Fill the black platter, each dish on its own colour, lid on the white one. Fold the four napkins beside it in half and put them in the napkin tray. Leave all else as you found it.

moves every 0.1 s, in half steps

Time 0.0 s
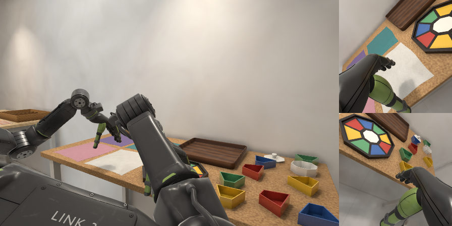C509 R499562374500600500565500576096t515488623i521606624m504606625r487607622l472604602e509543290 L434562463500600500437500423096t515512623i521394624m504394625r487393622l472396602e357558439

R498498499 L498498499
R498492499 L498492499
R498480499e500482500 L498480499e500482500
R498464499e500466500 L497464500e498464499
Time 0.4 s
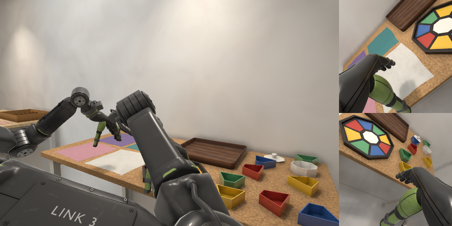C509 R499561374500600500565500576096t515488623i521606624m504606625r487607622l472604602e510542290 L434560463500600500437500423096t515512623i521394624m504394625r487393622l472396602e357557440

R498450499e500454500 L497450500e500454500
R497444500e502452504 L498444499e503452503
R497448500e502454504 L498448499e504454501
R498456499e500458503 L498456499e500458500
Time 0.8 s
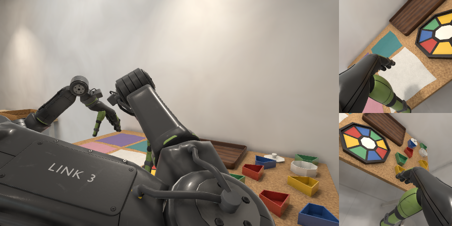C509 R499550374500600500565500576096t515488623i521606624m504606625r487607622l472604602e510532291 L434549463500600500437500423096t515512623i521394624m504394625r487393622l472396602e358546440

R498458499e500460500 L498458499e500458500
R497462497e498462499 L498462499e498462499
R497472497e498468496 L498474499e495470496
L497488497
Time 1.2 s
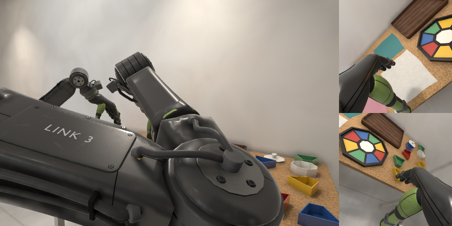C509 R499542374500600500565500576096t515488623i521606624m504606625r487607622l472604602e510523290 L434541463500600500436500423096t515512623i521394624m504394625r487393622l472396602e357538440

hold
hold
hold
hold
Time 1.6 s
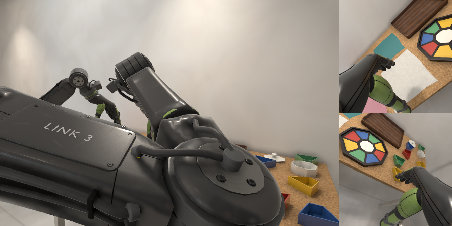C509 R499542374500600500565500576096t515488623i521606624m504606625r487607622l472604602e509523290 L434542463500600500437500423096t515512623i521394624m504394625r487393622l472396602e357538439

B501499501
B508498503
B518495507
B528491511
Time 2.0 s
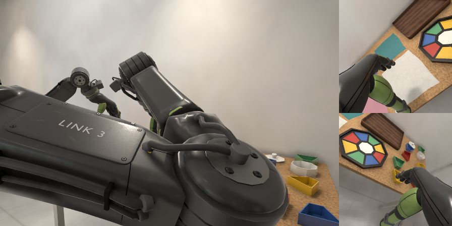C509 R501542378500600500564500577096t515488623i521606624m504606625r487607622l472604602e513523293 L435541466500600500438500422096t515512623i521394624m504394625r487393622l472396602e359538441

B537488515
B545486517
B551484520
B554483521
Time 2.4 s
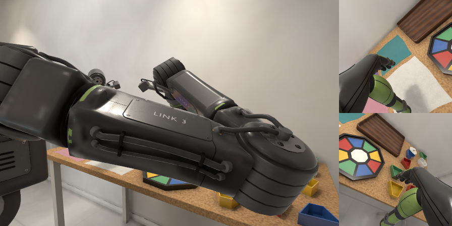C509 R517542396500600500559500580096t515488623i521606624m504606625r487607622l472604602e530523310 L446542481500600500442500419096t515512623i521394624m504394625r487393622l472396602e369538450

R497498500 B555483522
B554483522
B552484521
B548485519
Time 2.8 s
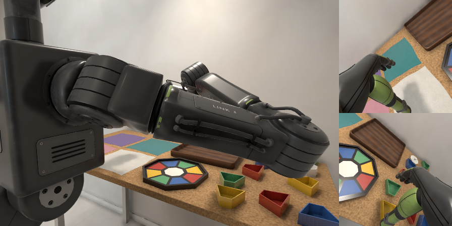C509 R532542418500600500554500584096t515488623i521606624m504606625r487607622l472604602e552523334 L457542498500600500447500415096t515512623i521394624m504394625r487393622l472396602e381538462

B541487516
B532490513
B523493509
B513496505
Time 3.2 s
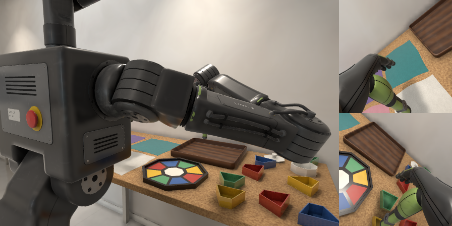C509 R540543430500600500551501586096t515488623i521606624m504606625r487607622l472604602e564523349 L462542507500600500450500413096t515512623i521394624m504394625r487393622l472396602e389538471

hold
hold
hold
hold
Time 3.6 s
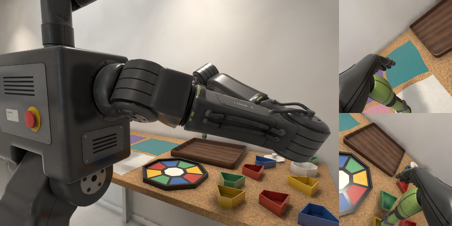C509 R539542430500600500551500586096t515488623i521606624m504606625r487607622l472604602e565523350 L461541507500600500450500413096t515512623i521394624m504394625r487393622l472396602e389538471

hold
hold
R499498498
hold
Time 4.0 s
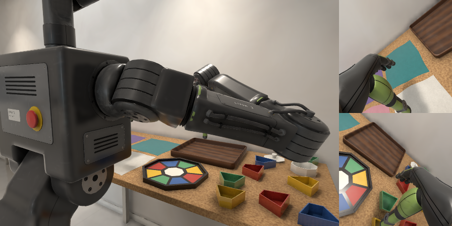C509 R540542431500600500551500586096t515488623i521606624m504606625r487607622l472604602e565523350 L462542508500600500450500413096t515512623i521394624m504394625r487393622l472396602e389538471

hold
L497498500
L499498498 E494504
L499498498 E479516
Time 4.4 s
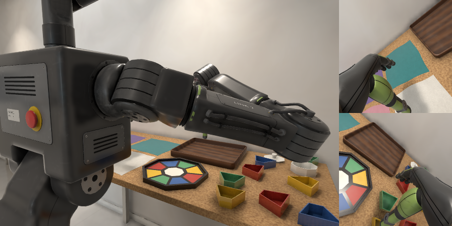C509 R540542431500600500551500586096t515488623i521606624m504606625r487607622l472604602e565523350 L462542508500600500450500413096t515512623i521394624m504394625r487393622l472396602e389538471

E462528
E459530
hold
hold
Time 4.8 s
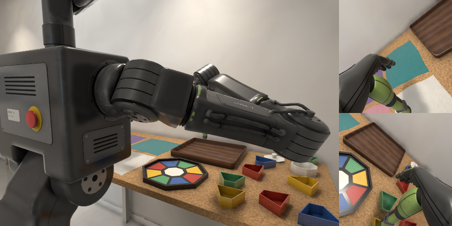C509 R540542431500600500551500586096t515488623i521606624m504606625r487607622l472604602e565523350 L462542508500600500450500413096t515512623i521394624m504394625r487393622l472396602e389538471

hold
hold
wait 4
Ri501500500r500495501
Rm501500500r500472499l501485506
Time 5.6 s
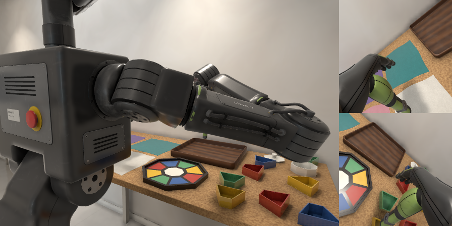C509 R540542431500600500551500586096t515488623i521606624m504606625r487606622l472604602e565523350 L462542508500600500450500413096t515512623i521394624m504394625r487393622l472396602e389538471

Ri502500500m502500500r501440477l505454502
Rr502443452l507438477
Rr505469448l506455454
Rr502494470l504484459
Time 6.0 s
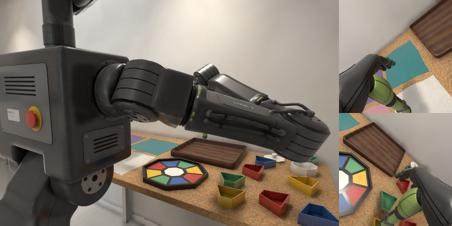C509 R540542431500600500551500586096t515488623i523606624m506606625r490540572l478538572e565523350 L462542508500600500450500413096t515512623i521394624m504394625r487393622l472396602e389538471

Rr500499493l500499480
Rr500500498l501500497
R499504494t500505501i500494501m500495500r500500498l501500497
R503516484
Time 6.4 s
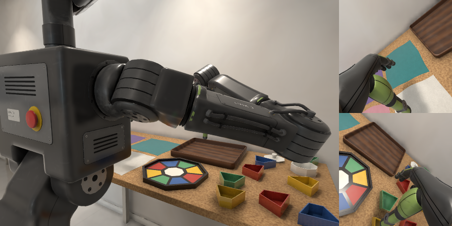C509 R540543430500600500551500586096t515491624i523602625m506604625r490540567l479539561e565523349 L462542508500600500450500413096t515512623i521394624m504394625r487393622l472396602e389538471

R510532472500498500500t500505501m500495500
R515544460t500505501i500498500m500499500r500500499
R517554452500498500500t500501500i501500500m500498500
R518560447
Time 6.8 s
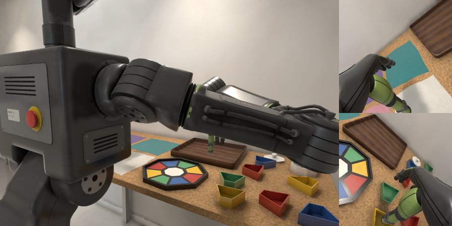C509 R544554421500600499550500587090t515495624i524599625m506600625r490540566l479539559e565522335 L462542507500600500450500413096t515512623i521394624m504394625r487393622l472396602e389538471

R519564446500498500500t500499500
R520566444502496501500
R521564447
R517558452501498498500
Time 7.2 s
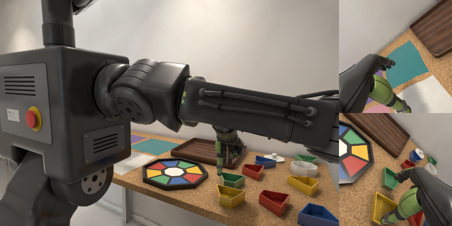C509 R548568410500600500548500588090t515494625i524600625m506600625r490540566l479539559e562514317 L462542507500600500450500413096t515512623i521394624m504394625r487393622l472396602e389538471

R515548460
R510534469500498500500
R507522480
R502510491
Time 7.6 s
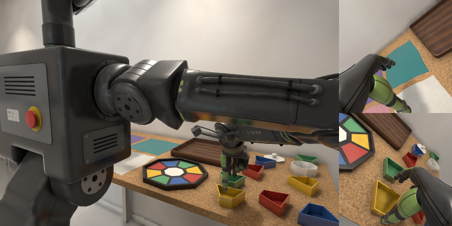C509 R551575404500600500547500588090t515494625i524600625m506600625r490540566l479539559e560507311 L462542508500600500450500413096t515512623i521394624m504394625r487393622l472396602e389538471

R498502496
hold
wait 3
R497494500
hold
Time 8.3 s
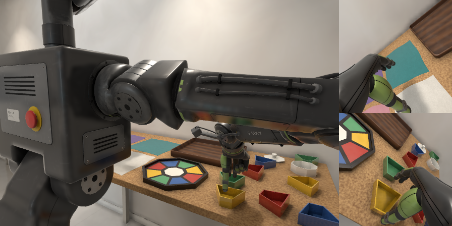C509 R551575404500600500547500588090t515494625i524600625m506600625r490540566l479539559e560507311 L462542507500600500450500413096t515512623i521394624m504394625r487393622l472396602e389538471

hold
hold
R498506499
R497516500
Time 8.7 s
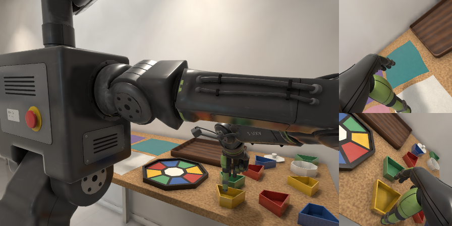C509 R551576404500600500547500588090t515494625i524600625m506600625r490540566l479539559e560507311 L462542507500600500450500413096t515512623i521394624m504394625r487393622l472396602e389538471

R497528500
R498534499
R498538499
R498536499
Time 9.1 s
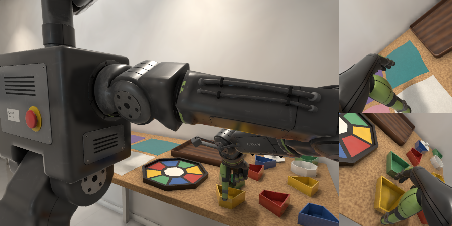C509 R551584404500600500547500588090t515494625i524600625m506600625r490540566l479539559e560511312 L462542508500600500450500413096t515512623i521394624m504394625r487393622l472396602e389538471

R497528500
R497516500
R498508499
hold
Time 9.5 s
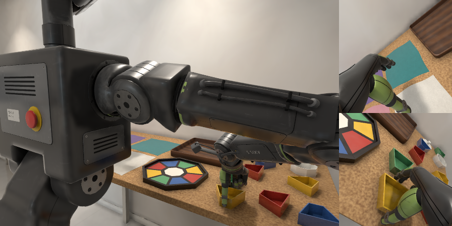C509 R551588404500600500547500588090t515494625i524600625m506600625r490540566l479539559e560514313 L462542508500600500450500413096t515512623i521394624m504394625r487393622l472396602e389538471

hold
hold
Rt500511500i500488500m501488500
hold
Rt500510500i500489500m500488500
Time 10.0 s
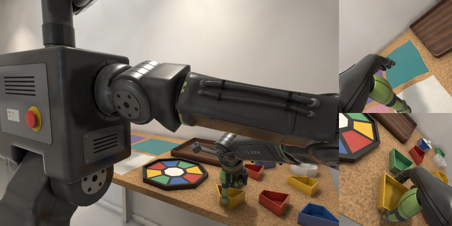C509 R551588404500600500547500588071t515503625i524589625m507589625r490540566l479539559e560514313 L462542508500600500450500413096t515512623i521394624m504394625r487393622l472396602e389538471

Rt500505500m500495500
Rt500502500i499499500m500499500
Rt500509500i499497500m500497499r500501498l500501498
Rt500515500i499494500m500495499r500500497l501500497
Ri500493500m500494499r500500497l501500497
Rt501515500i500492500m500492499r500500497l501500498
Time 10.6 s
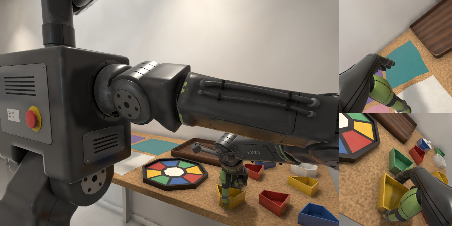C509 R551588404500600500547500588069t515504625i524588625m507588625r490540563l479539557e560514313 L462542507500600500450500413096t515512623i521394624m504394625r487393622l472396602e389538471

Rr500500497l500500498
Rr500500497l500500498
Ri499492500r500500497l500500498
hold
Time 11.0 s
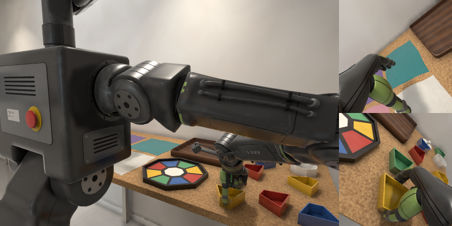C509 R551588404500600500547500588068t515504625i524588625m507588625r491540560l479539554e560514313 L462542507500600500450500413096t515512623i521394624m504394625r487393622l472396602e389538471

R497486500r500501497l500501498
R496468499
R497446500
R496430502r499501499l500501499
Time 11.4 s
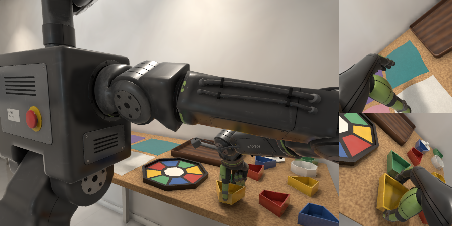C509 R551582404500600500547500588068t515504625i524588625m507588625r491541557l479540552e560511312 L462542508500600500450500413096t515512623i521394624m504394625r487393622l472396602e389538471

R489434519500510500500
R480456546500524500500
R472478568500532500500r500502499l500501499
R470490577500536500500
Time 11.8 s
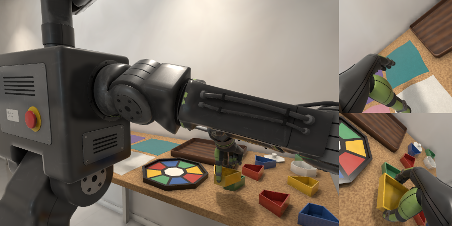C509 R547573412500600500559500581068t515504625i524588625m507588625r490542556l478541551e562521322 L462542507500600500450500413096t515512623i521394624m504394625r487393622l472396602e389538471

R467494577500536500500
R467494571498536499500
R467494571498536499500e481552630
R467494574501536498500e482522628
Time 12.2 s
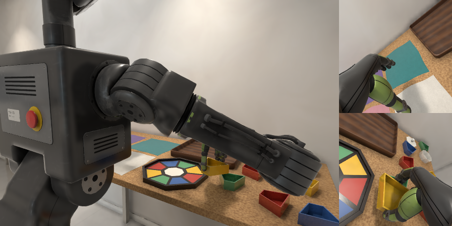C509 R541572429499600500579501562068t515504625i524588625m507588625r490543556l478542551e559539348 L462542508500600500450500413096t515512623i521394624m504394625r487393622l472396602e389538471

R467494574501536498500e480502624
R468496572498536499500e477488619
R470496571498534499500e472478612
R470494571500534500500e465476604
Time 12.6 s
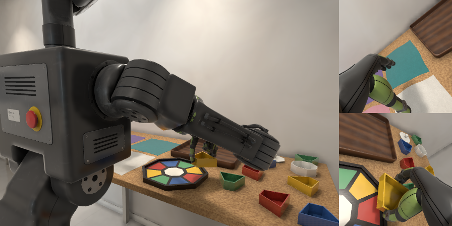C509 R535572445500600499592500539068t515504625i524588625m507588625r490543556l478542551e554537374 L462542508500600500450500413096t515512623i521394624m504394625r487393622l472396602e389538471

R469496568500534500500e463468597
R473498561501530498500e465464583
R483508543501522498500e474470556
R489520522500512500500e487478531
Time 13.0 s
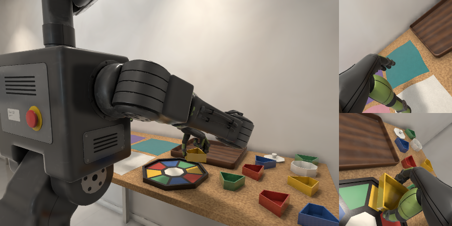C509 R529573458501600500598499518068t515504625i524588625m507588625r490543556l478542551e547530391 L461542508500600500450500413096t515512623i521394624m504394625r487393622l472396602e389538471

R498522506e497490510
R500510500502500501500e499500502
R500500497e501500498
hold
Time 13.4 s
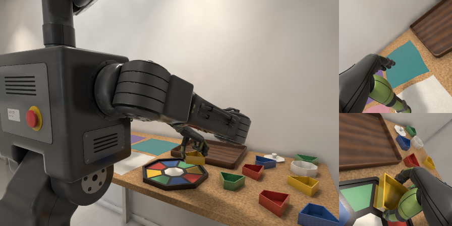C509 R529576460500600500599500516068t515504625i524588625m507588625r490543556l478542551e546529393 L462542508500600500450500413096t515512623i521394624m504394625r487393622l472396602e389538471

hold
hold
hold
R503498497
hold
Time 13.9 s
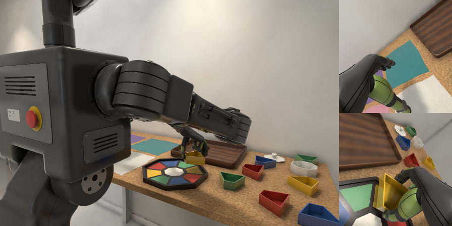C509 R529576459500600500599500516068t515504625i524588625m507588625r490543556l478542551e546529392 L461542508500600500450500413096t515512623i521394624m504394625r487393622l472396602e389538471

hold
hold
R500500497
R500502497e500494503
R500506497t500515500i500492500m499493500e502490504
